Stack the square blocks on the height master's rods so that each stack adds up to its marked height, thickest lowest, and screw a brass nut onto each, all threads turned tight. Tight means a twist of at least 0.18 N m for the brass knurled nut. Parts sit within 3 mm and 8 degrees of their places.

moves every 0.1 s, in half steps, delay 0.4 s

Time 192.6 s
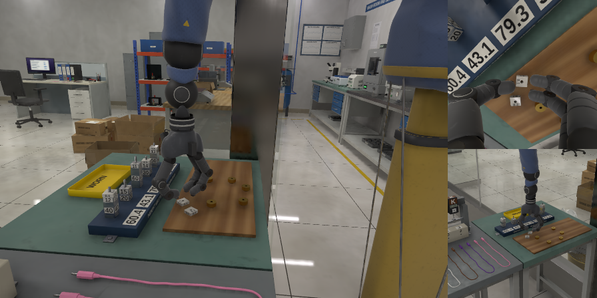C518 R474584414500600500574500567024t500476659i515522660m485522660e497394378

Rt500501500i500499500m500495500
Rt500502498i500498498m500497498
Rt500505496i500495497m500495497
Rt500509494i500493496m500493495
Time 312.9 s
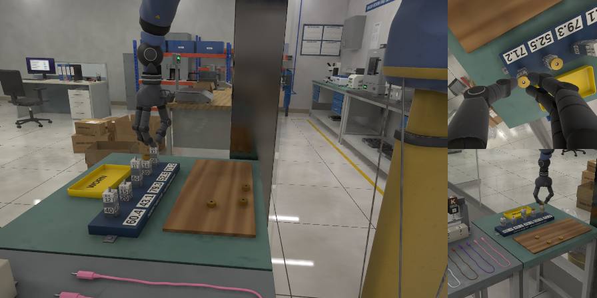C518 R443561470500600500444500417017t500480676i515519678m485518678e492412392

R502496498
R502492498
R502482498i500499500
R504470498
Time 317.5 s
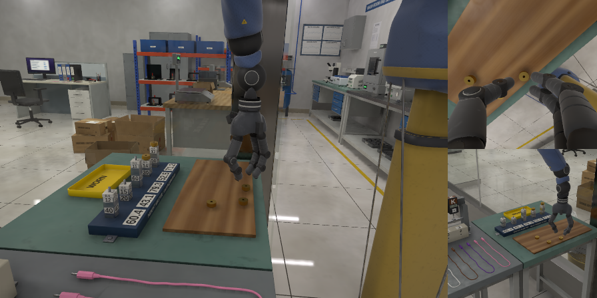C518 R517574435500600500580500560030t500473676i515526678m485525678e497397375

R502526500
R502516500t500503501i500496500m500495500
R502506500t500504501i500495500m500494500
Rt500504500i500495500m500494500
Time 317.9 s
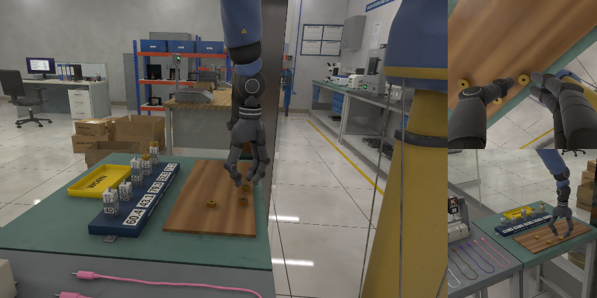C518 R517580435500600500580500560030t500473676i515526678m485525678e496401377

Rt500506500i500495500m500494500
R502498502t500506500i500495500m500494500
Rt500505500i500495500m500494500
Rt500502499i500499500m500498499
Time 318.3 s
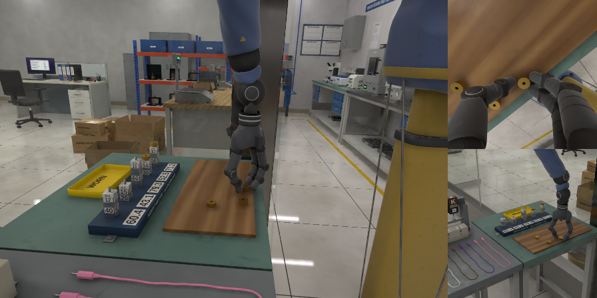C518 R517583435500600500580500560023t500476677i515522678m485521678e495405379

Rt500506497i500496498m500495497
Rt500511495i500493497m500492496
Rt500513495i500490496m500490496
hold
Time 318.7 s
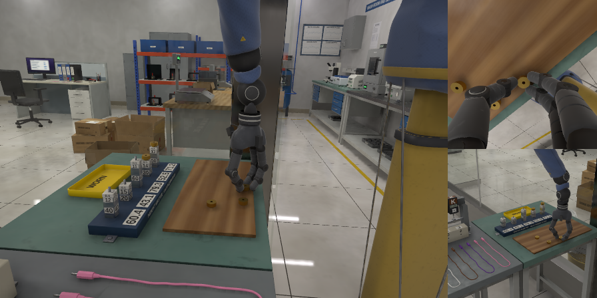C518 R517583435500600500580500560016t500480677i515518679m485517679e495405379

hold
R502486500t500507498i500493498m500494498
R498474500500496500500
R482466495500484500500
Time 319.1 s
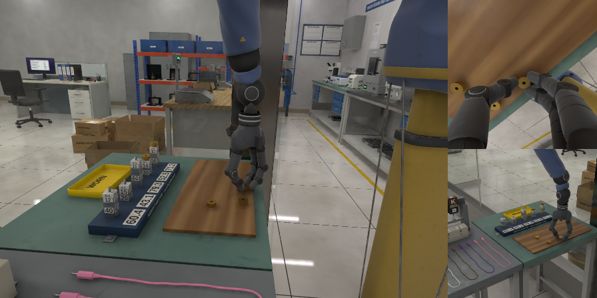C518 R517583435500600500580500560013t500482676i515518678m485516678e495405379

R463462487500468500500t500508497
R441462481500446500500e515466467
R422462475500430500500t500509496i500493497e515468463
R408466470500420500500t500510496i500492497m500493498
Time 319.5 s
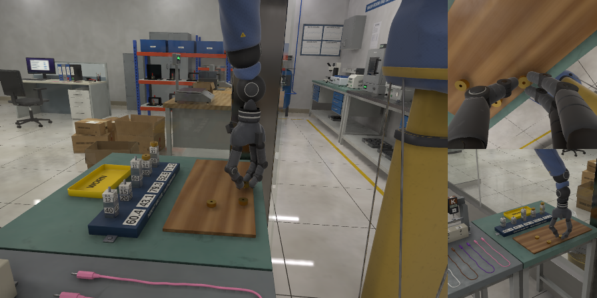C518 R516580435500600500578500562013t500481676i515518678m485516678e496403378

R402468468500416500500t500511495i500491496m500492497
R400472470500414500500t500511496m500491497
R398472469500412502500
R400474468500412502500i500490497
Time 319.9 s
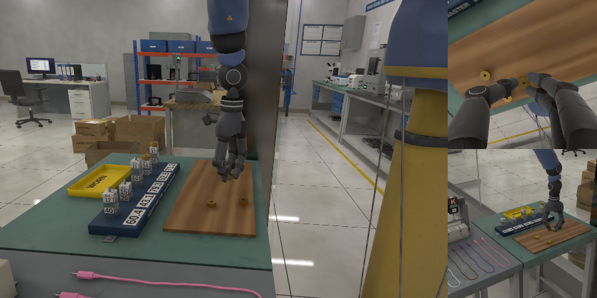C518 R502572430500600500545500589013t500481676i515518678m485516678e499395371

R402476470500412502500
R400480470500412502500
R400482470500412502500e499524486
R404484470500414502500
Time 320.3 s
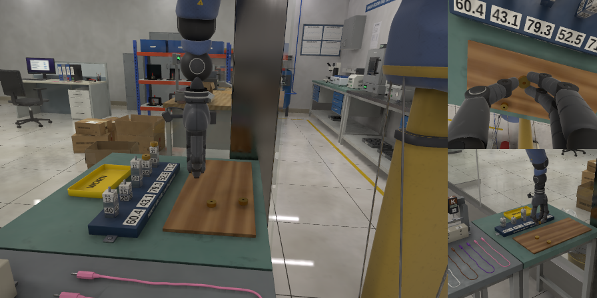C518 R477566422500600500473500596013t500482676i515518677m485516678e502390364

R408486472500420502500
R422492475500432502500
R439496481500444502500
R461500489500462502500
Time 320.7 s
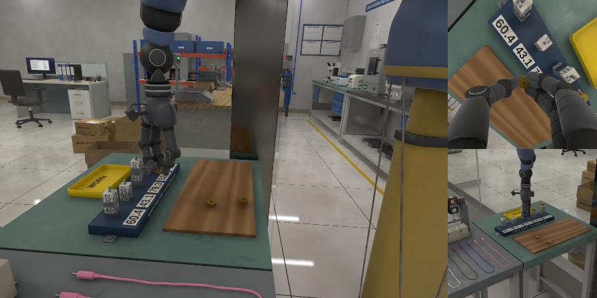C518 R457563416500600500425500566013t500482676i515518678m485516678e503391361

R478502494500478502500
R492502499t500509497i500492497m500493498
Rt500507497i500493497m500494498
hold
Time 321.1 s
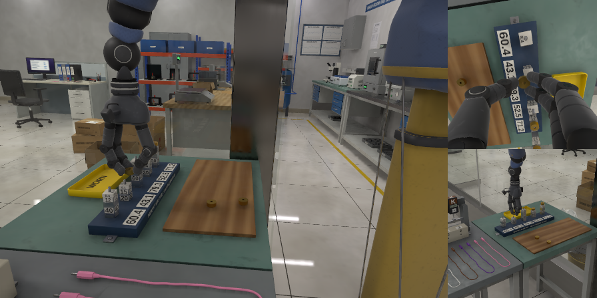C518 R441563411500600500403500524013t500482676i515518678m485516678e502396360

hold
R502502504
R502504504500498500500
R502502504
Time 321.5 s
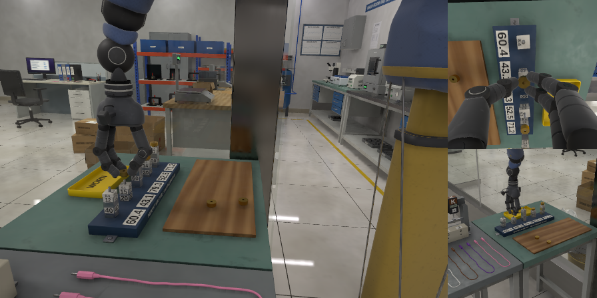C518 R439563411499600500402499518013t500481676i515518678m485516678e502398360

hold
hold
hold
hold
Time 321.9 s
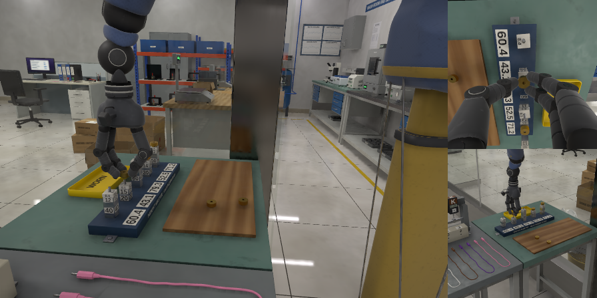C518 R439564411499600500401499517013t500481676i515517677m485516678e501398361

R502502500
R500506500
R500506500498500498500
R502504500
R504504502500500500500
R504504502
hold
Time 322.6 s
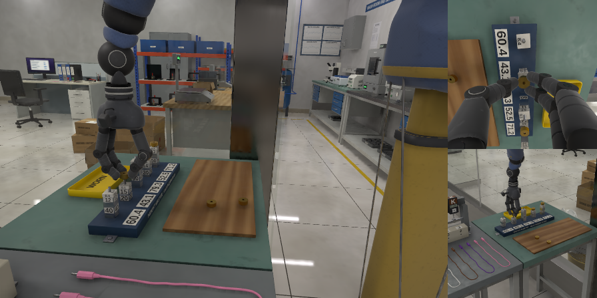C518 R439565411499600500401499517013t500481676i515517677m485516678e501399361

hold
hold
R502500502
R502502502
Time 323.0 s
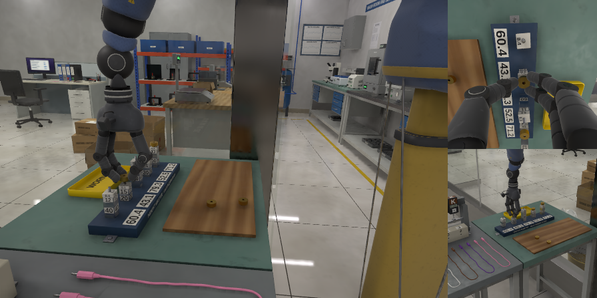C518 R439567411500600500401500517013t500481676i515517677m485516678e501400362

R502502502
R502500500500506500500
R502498500500528500500t500509497i500492497m500493497
R502498500500554500500m500493498
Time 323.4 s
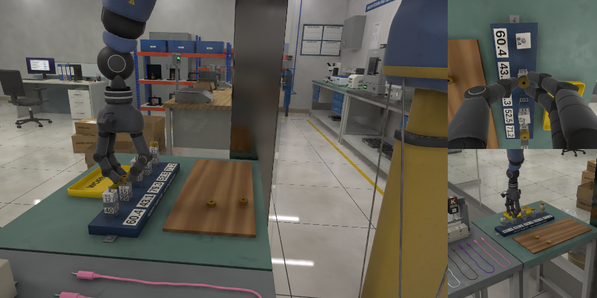C518 R439568411500600500401500517013t500481676i515517677m485516678e500400362

R502498500500578500500t500511496i500492497m500492497
R502498500498594500500t500513496i500491497m500491497
R500498500498600500500
R500498500500602500500
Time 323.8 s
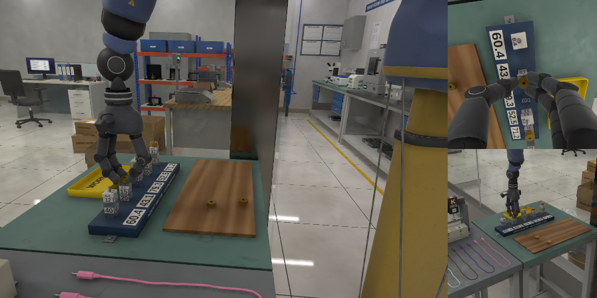C518 R439568411500600500405500531013t500481676i515517677m485515678e500400363

R500498500500602500500t500512495i500490496e494498524
R500498500500600500500
R500498502500600500500
R500498502500602500500
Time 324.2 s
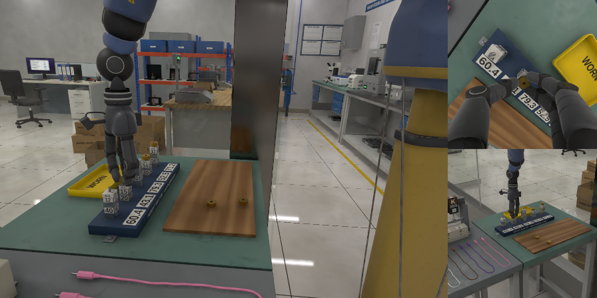C518 R439568410500600500447501585012t500482676i515517677m485515678e499397368

R500498502500602500500
R500498502500600500500
R500498502500600500500
R502498504500602500500
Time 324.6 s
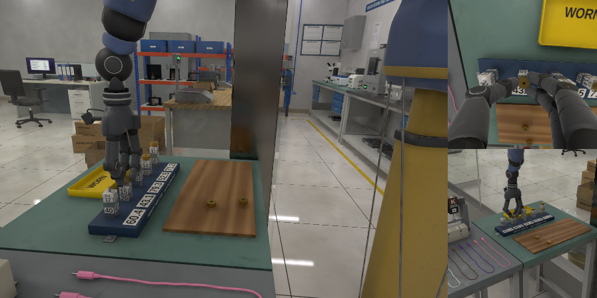C518 R438568410500600500520500598012t500482676i515517677m485516678e499394373

R502498504500602500500
R502498504500600500500
R502496504500600500500
R502496504500602500500e494508526
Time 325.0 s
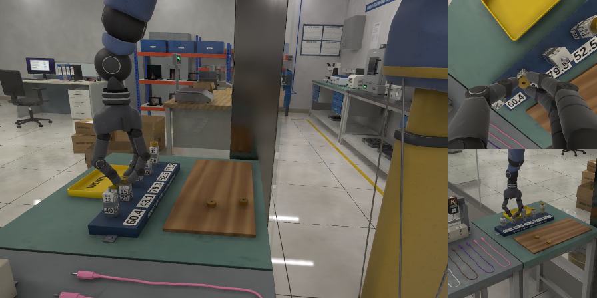C518 R438568410500600500587500550012t500482676i515517677m485515678e498390380

R502498504500604500500
R504496504500606500500
R504496504500606500500
R504498504500606500500
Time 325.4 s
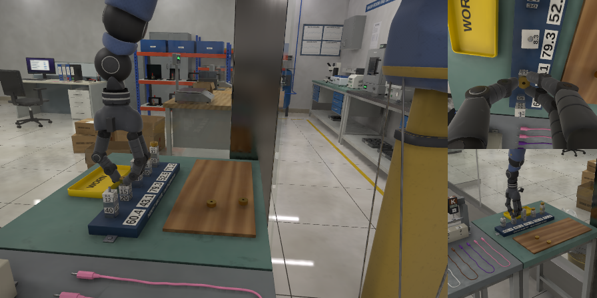C518 R438568410500600500599500486012t500482676i515517677m485515678e498388385

R504496504500606500500
R504496504500606500500
R504496502500606500500
R504496502500606500500
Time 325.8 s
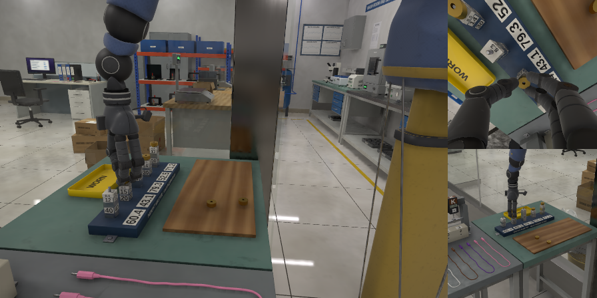C518 R438569411500600500560500420012t500482676i515517677m485515678e497386392

R504496502500606500500e493514534
R504496502500602500500
R504496502500588500500
R502496502500568500500
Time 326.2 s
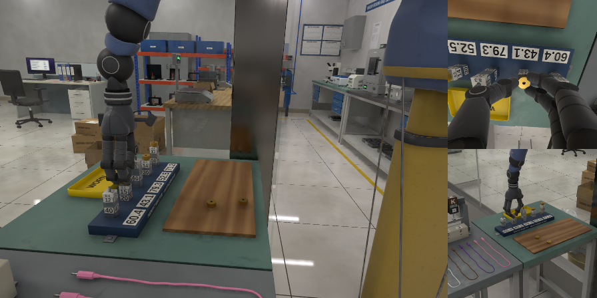C518 R438569411500600500475500403012t500482676i515517677m485516678e497384403

R502496504500536500500
R502496504500512500500
hold
hold
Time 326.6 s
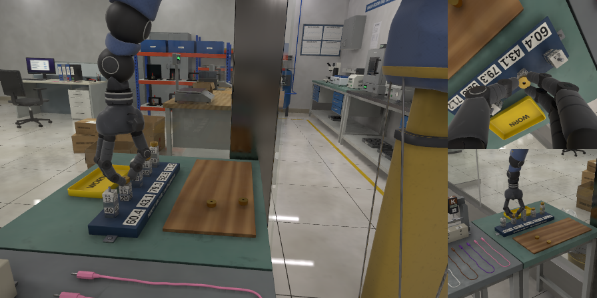C518 R439569411500600500425500434012t500482676i515517677m485515678e497383409

Rt500508497i500493498m500493498
Rt500502499i500498499m500498499
Rt500499500i500501500m500501500
Rt500498500i500502500m500502500
Rt500497500i500503500m500503500
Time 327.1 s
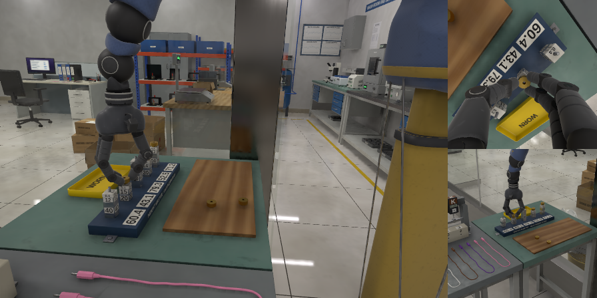C518 R439569411500600500418500443012t500482676i515517677m485515678e497383411

Rt500495500i500504500m500505500
Ri500504500m500506500
Rt500497500i500504500
Rt500498500i500503500
